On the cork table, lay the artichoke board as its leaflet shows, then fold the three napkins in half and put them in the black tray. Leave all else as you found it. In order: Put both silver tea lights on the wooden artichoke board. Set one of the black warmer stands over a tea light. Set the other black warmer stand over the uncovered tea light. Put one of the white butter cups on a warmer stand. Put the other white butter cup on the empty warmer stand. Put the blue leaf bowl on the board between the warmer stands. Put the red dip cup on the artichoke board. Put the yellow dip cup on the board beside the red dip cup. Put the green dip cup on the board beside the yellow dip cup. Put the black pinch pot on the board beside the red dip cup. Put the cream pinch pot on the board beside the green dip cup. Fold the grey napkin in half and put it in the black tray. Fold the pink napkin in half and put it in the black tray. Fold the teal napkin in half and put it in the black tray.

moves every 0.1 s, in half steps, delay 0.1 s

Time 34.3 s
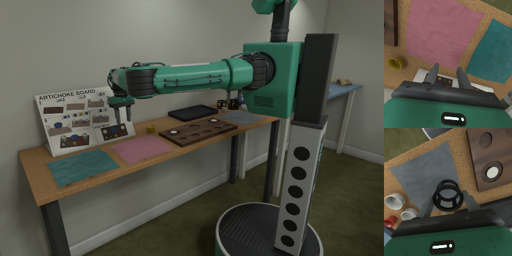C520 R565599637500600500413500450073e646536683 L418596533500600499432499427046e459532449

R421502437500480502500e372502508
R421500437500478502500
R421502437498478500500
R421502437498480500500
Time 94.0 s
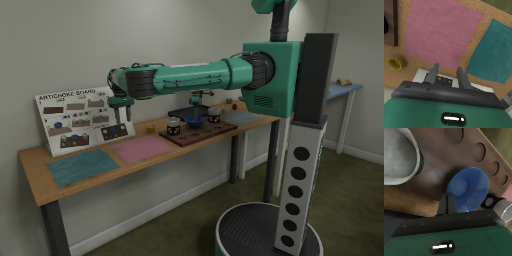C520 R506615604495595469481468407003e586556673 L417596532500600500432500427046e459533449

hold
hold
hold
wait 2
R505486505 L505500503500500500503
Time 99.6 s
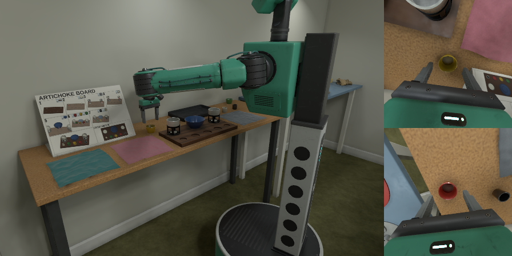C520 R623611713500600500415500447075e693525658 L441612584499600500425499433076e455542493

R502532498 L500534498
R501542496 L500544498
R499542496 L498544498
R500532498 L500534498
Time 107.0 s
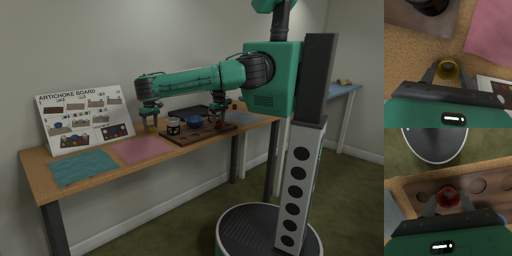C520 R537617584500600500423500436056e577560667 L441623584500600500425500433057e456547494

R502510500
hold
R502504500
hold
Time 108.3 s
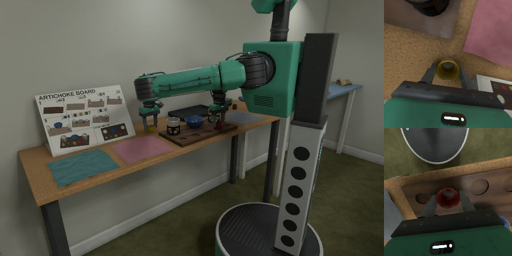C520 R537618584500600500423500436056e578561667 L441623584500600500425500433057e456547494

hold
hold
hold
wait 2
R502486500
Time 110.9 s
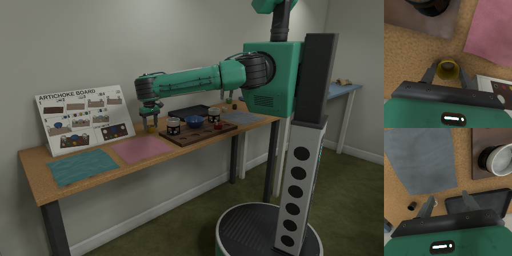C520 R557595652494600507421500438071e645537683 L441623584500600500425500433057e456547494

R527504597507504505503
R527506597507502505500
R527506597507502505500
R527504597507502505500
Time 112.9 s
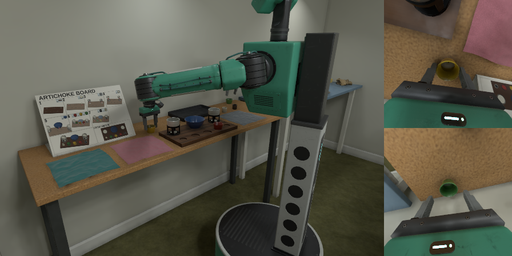C520 R578610742485597521418500443077e661536678 L441623584500600500425500433057e456547494

hold
R501500496
R499500496
hold
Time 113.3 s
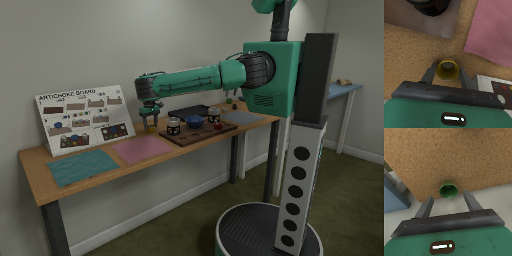C520 R577612742485597521418500443077e660537678 L441623584500600500425500433057e456547494

hold
R499498496
hold
R499498496
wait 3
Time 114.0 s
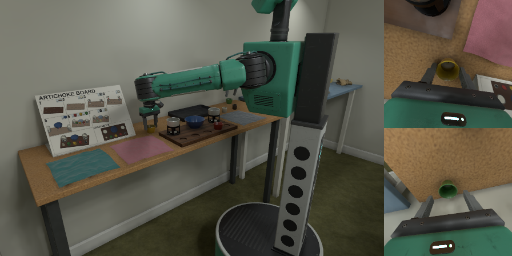C520 R577612742485597521418500443077e660537678 L441623584500600500425500433057e456547494

L500486498
L500468498
L500444500
L504430497
L504414497
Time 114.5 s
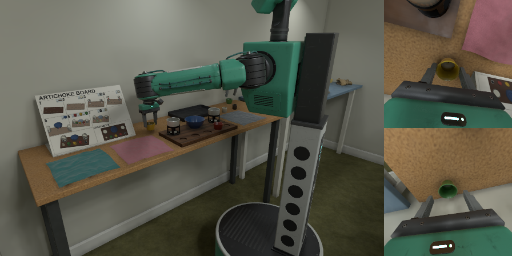C520 R577612742485597521418500443077e660537678 L441617585500600500425500433057e456544493

L508406497e495452495
L525406494500502500500e495452495
L549418488e496458488
L574448484e498474484
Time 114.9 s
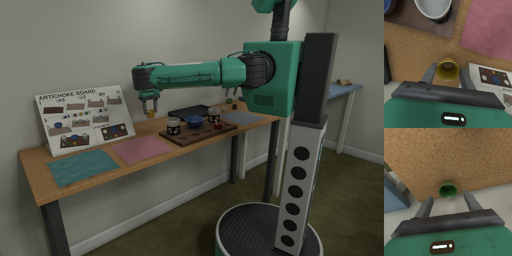C520 R577611742485597521418500443077e660537678 L443598584500600500425500434057e454535491

R500498498 L592474482e498482490
L602492480
L602500480500502498500
L602504480
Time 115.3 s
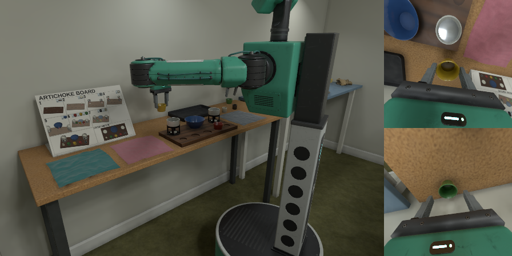C520 R577612742485597521418500443077e660537678 L461590581499600500425500434057e454531487

L604504480
L604502480
L604502482500502500500e501494522
Re494494503 L604502482
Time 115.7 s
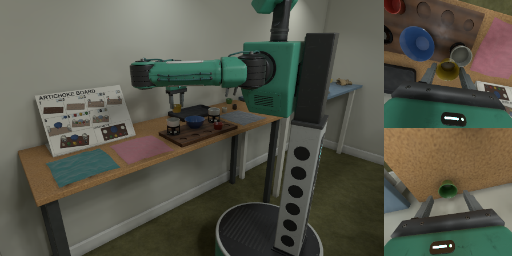C520 R577611742485597521418500443077e660537678 L482590577500600500424500435057e454533488

L604502480
L602502478
L602506480
L599520483
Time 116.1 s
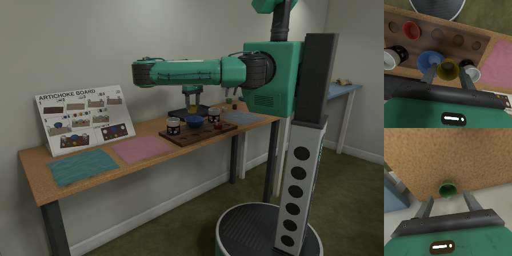C520 R577611742485597521418500443077e660536678 L506590573499600500424500435057e455533496

L588538482498502500500
L559566487
L529586491
L509590495
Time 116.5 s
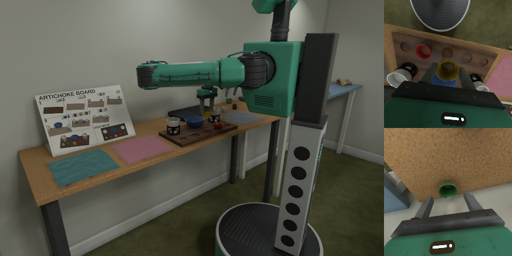C520 R577612742485597521418500443077e660536678 L521598571499600500423499436057e457538504

L501576496e506536501
L500556498
L500538500
L502522498
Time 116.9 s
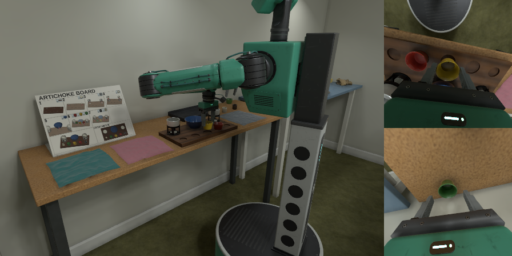C520 R577611742485597521418500443077e660536678 L522614570500600500423499436057e458547504

hold
hold
hold
L499508496
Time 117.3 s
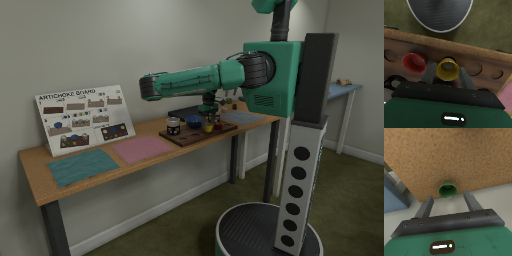C520 R577611742485597521418500443077e660536678 L522616570500600500423499436057e458549504

L499516496
L499520496
L499516496
L501514496
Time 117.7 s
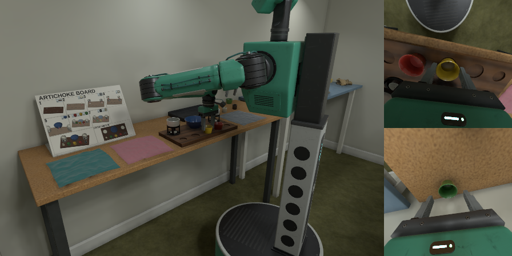C520 R577611742485597521418500443077e660536678 L522619570500600500423499436057e458550504

L502510498
L502510498
hold
L502508498
hold
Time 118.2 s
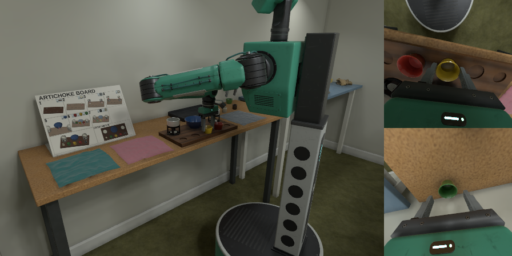C520 R577611742485597521418500443077e660536678 L522620570499600500423499436057e459551504

L502506498500500498511
hold
L502504498
hold
L499498496
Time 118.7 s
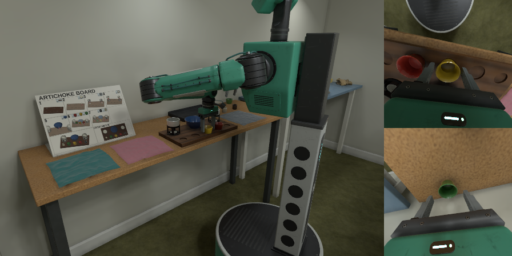C520 R577612742485597521418500443077e660536678 L522620570500600499423500436068e459551503

hold
hold
hold
hold
L502486498
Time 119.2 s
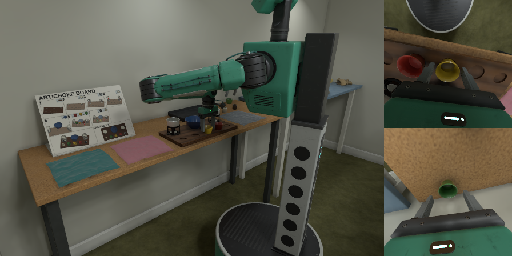C520 R577611742485597521418500443077e660536678 L522620570500600499423500436068e459551503

L502470498
L502450498
L499436496
L491422491e489442492
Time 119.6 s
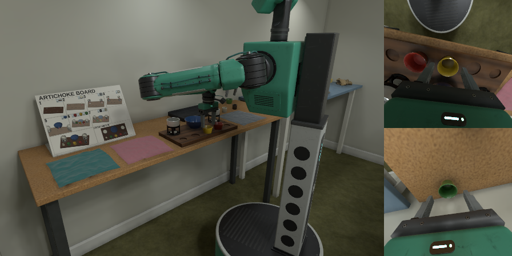C520 R577611742485597521418500443077e660536678 L522612570500600500423500436068e458548503

L477418485
L453438469
L428468454
L415490446
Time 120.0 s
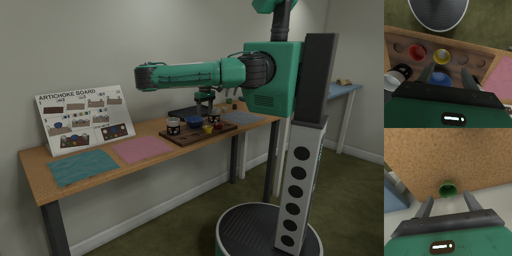C520 R577612742485597521418500443077e660536678 L515598566500600499423500436068e455537497

L413498447
L413502447
L413502447e507488404
L413502447500500502500e510482405
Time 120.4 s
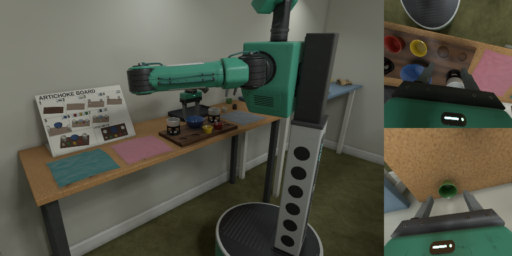C520 R577611742485597521418500443077e660536678 L497597555500600500423500436068e454535475

Re498500500 L413500447
L413502447
L413500447
L412504445500500500500
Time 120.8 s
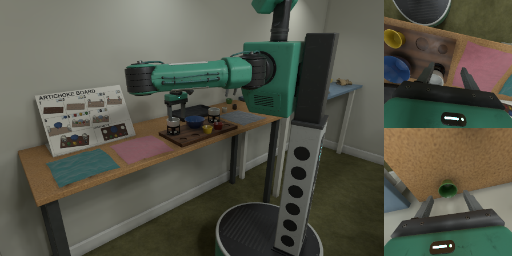C520 R577611742485597521418500443077e660536678 L478597544500600500423500436068e457532456

L413500447
L412502445
L412502445
L413500447
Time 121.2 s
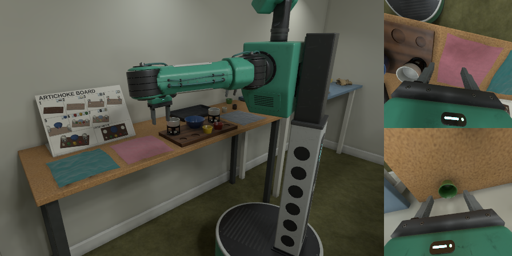C520 R577611742485597521418500443077e660536678 L460597534500600500423500436068e462532442

L413500447
L413502447
L417502450e511492478
L428502454e508490485
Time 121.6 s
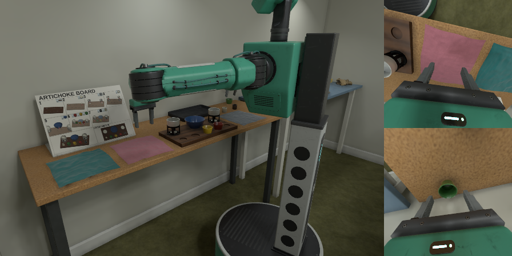C520 R577611742485597521418500443077e660536678 L441597523500600500423500436068e466532434

L440500463
L455502471
L468502479
L484502488
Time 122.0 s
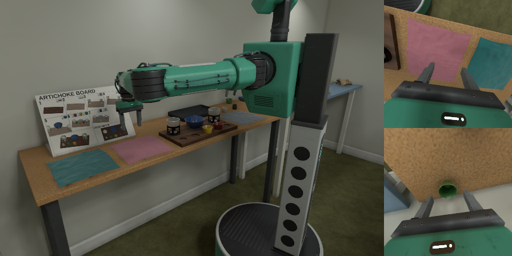C520 R577611742485597521418500443077e660536678 L430597516500600500423500436068e467531431

hold
hold
hold
hold
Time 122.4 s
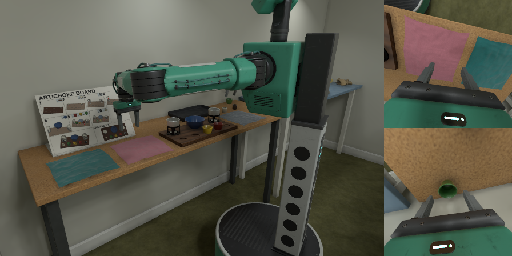C520 R577611742485597521418500443077e660536678 L428597515500600499423500436068e468531431

hold
L504502499
hold
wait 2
R500512500500500500496
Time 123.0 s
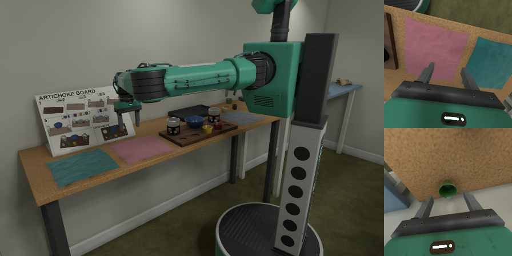C520 R577611742485597521418500443077e660536678 L429597516500600499423500436068e468531431

R497526505
R495540507
R495544509502500500497
R497536507
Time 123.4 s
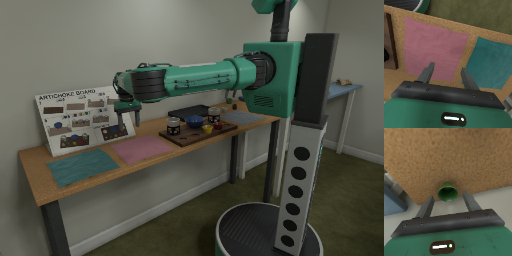C520 R576617743485597521418500443070e658538679 L429597516500600499423500436068e468531431

R498524502
R498512500
hold
hold
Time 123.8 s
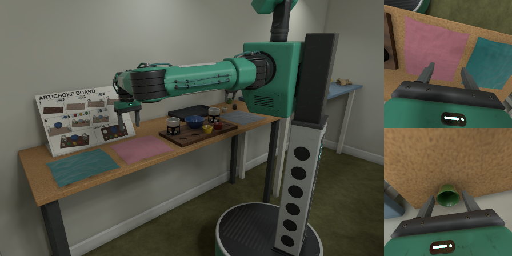C520 R575622744486597521418500443070e655540680 L429597516500600499423500436068e468531431

R502500498500500502497
hold
R502500498500500500497
R500500498
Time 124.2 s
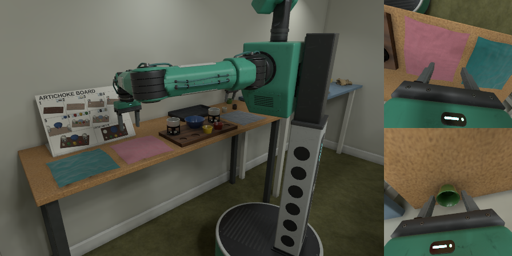C520 R576622744485596521418500443064e656540679 L429597515500600499423500436068e468531431

R500500500500500500497
hold
R502500498500500500497
hold
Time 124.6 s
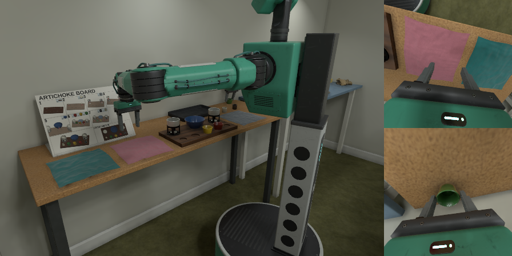C520 R575622744485597521418500443058e655540680 L428597516500600499423500436068e468531431

R500500498500500500497
hold
R500500498500500500497
hold
R502500498500500500497
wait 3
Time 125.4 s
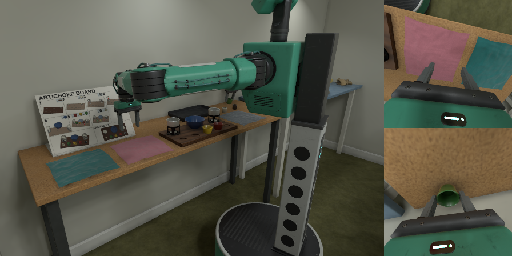C520 R575622744485597521418500443057e655540680 L429597516500600499423500436068e468531431

hold
R502500500
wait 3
R503486495
R505468493
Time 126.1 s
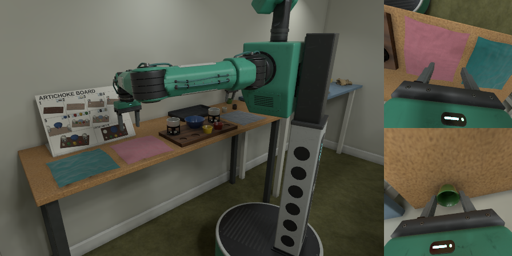C520 R576622744485597521418500443057e655540680 L429597516500600499423500436068e468531431

R509446491
R510432486
R509416480
R505410469
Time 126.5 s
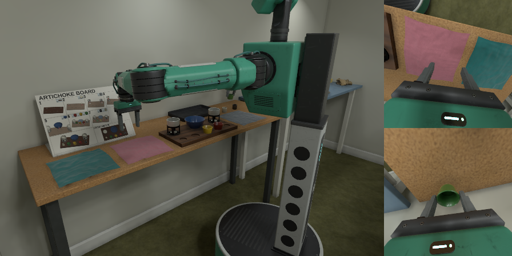C520 R577610742485597521418500443057e660537678 L429597516500600499423500436068e468531431

R497416452
R488430433
R475454417500498500500
R467476408500496500500
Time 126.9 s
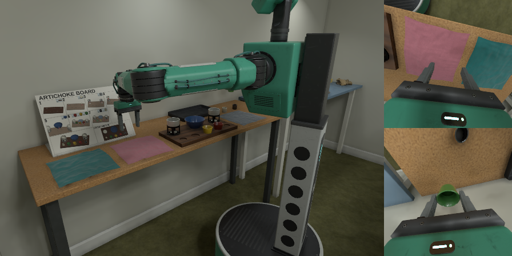C520 R576593731485597521418500443057e666533676 L429597515500600499423500436068e468531431

R461492403
R458498401498496500500
R458500401e485498508
R460500401500496500500e479496509
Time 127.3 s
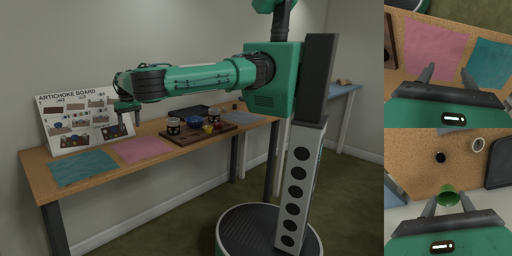C520 R568591711485597521419500441057e667533676 L428597515500600499423500436068e468531431

R459500403500496500500
R461502403500496500500
R461502403500494500500
R461502403
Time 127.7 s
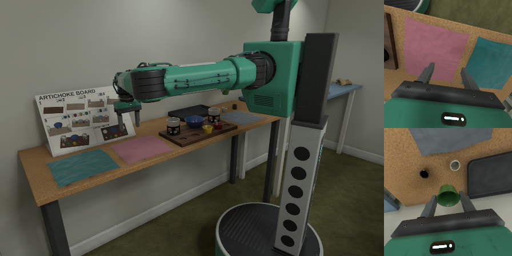C520 R559591691484596521421500439057e662533678 L428597515500600499423500436068e468531431

R459502403498496500500
R459502403498494500500e444506519
R461500403500494500500e434502518
R461500403500494500500
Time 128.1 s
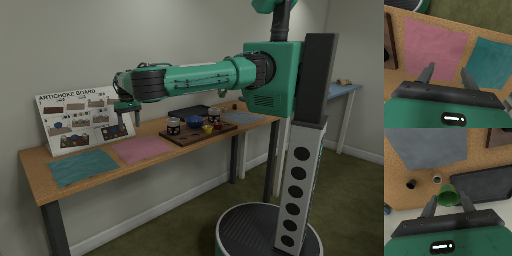C520 R550591668483597520424500435057e649535682 L428597515500600499423500436068e468531431

R460500401500494500500
R461502403498494500500
R459502403498494502500
R459502403500494502500
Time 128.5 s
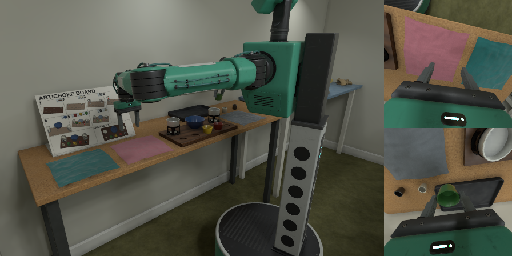C520 R542591650483597519426500433057e636537684 L428597515500600499423500436068e468531431

R461500403500494500500e395508500
R461500403e388504493
R461500403500496500500
R461502403500494500500
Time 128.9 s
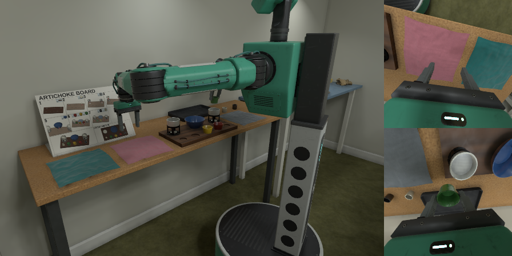C520 R534591630482597519428500430057e615540684 L428597515500600499423500436068e468531431

R463502403500494500500 L502500500
R461502403498494500500
R461500405e390506456
R461500405500496502500e394500454
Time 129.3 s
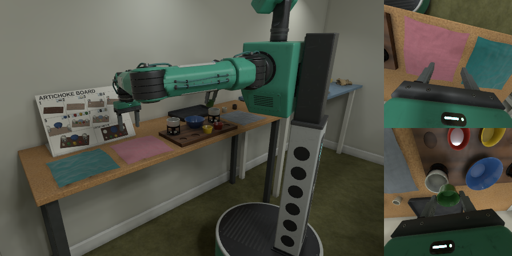C520 R525591610482597518431500427057e591544678 L428597515500600499423500436068e468531431

R463500405500494502500
R461502405
R461502405500496500500
R463500405500496500500e410496429
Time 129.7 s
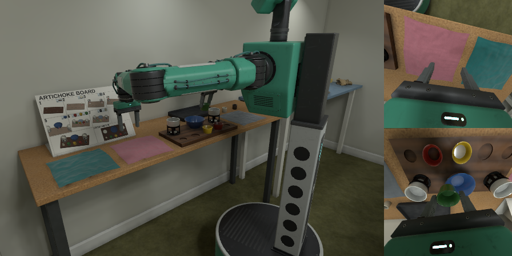C520 R517591590481597517433500426057e569545666 L428597515500600500423500436068e468531431

R463500405e414466430
R461502405498498502500e419462423
R463510407
R466524412498498500500
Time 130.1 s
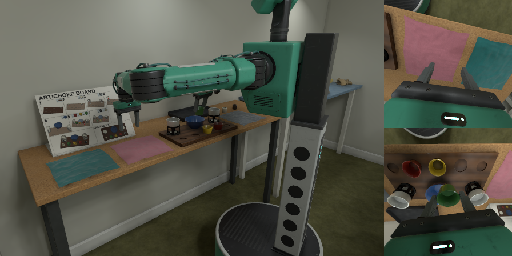C520 R508591570480597517435500424057e550541651 L428597515500600500423500436068e468531431

R476552437
R486578464
R498584486
R502574498500498502500e503532491
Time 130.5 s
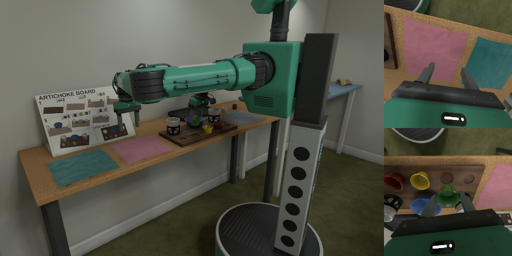C520 R503603558481597517435500424057e542547638 L428597515500600500423500436068e468531431

R504558501e504520497
R504540501
R502522502
hold
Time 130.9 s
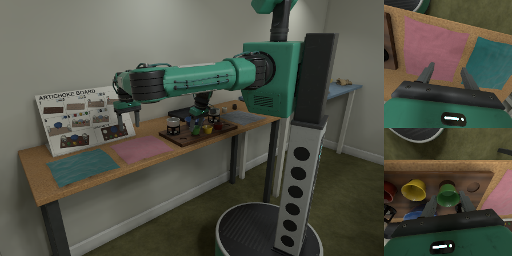C520 R503614557480597517436500423057e543553637 L428597515500600500423500436068e468531431

hold
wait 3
R504500501
hold
hold
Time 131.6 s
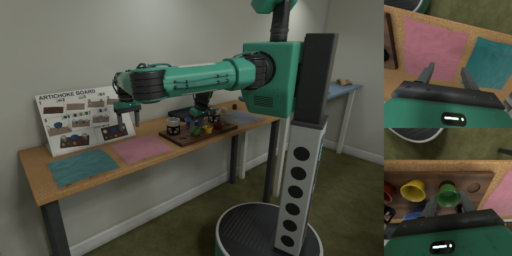C520 R503614558480597517436500423057e543554637 L428597515500600500423500436068e468531431

hold
R502508502
R504514499
R504516499
R504514499
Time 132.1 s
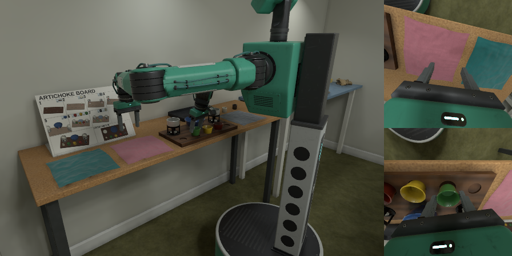C520 R503616558480597517436500423057e543554637 L428597515500600500423500436068e468531431

R504512499
R504510499
hold
hold
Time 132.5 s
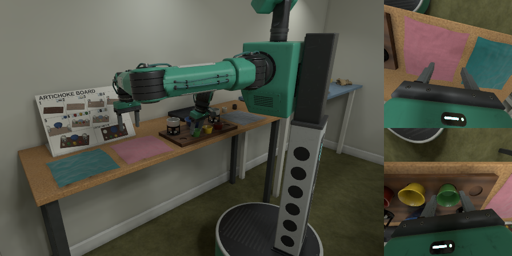C520 R504618558480597516436500423057e543556637 L428597515500600500423500436068e468531431

hold
R502502502
R504504499500500500511
R504506499
hold
